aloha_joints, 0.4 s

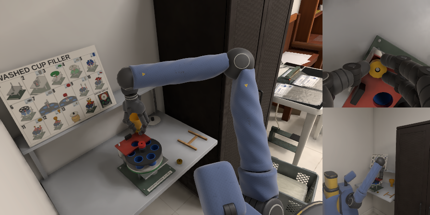R joints 153 18 -122 97 -78 57 -57, 660 -62 172, 0 0 -100, -83 -56 0, 17, tips 0 -21 176, 15 16 177, -15 20 178. Torso joints 227. Base. Camera -143 290 838, 71 -45 -54, -58 -81 -10
[2.672, 0.309, -2.137, 1.694, -1.355, 0.995, -0.988, 0.11, 0.000, -0.021, 0.176, 0.015, 0.016, 0.177, -0.015, 0.020, 0.178, 0.227, 0.000, 0.000, 0.000]

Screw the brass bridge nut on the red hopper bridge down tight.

[2.619, 0.333, -2.053, 1.681, -1.456, 0.952, -0.234, 0.01, 0.000, -0.002, 0.168, 0.015, 0.003, 0.172, -0.015, 0.003, 0.172, 0.227, 0.000, 0.000, 0.000]
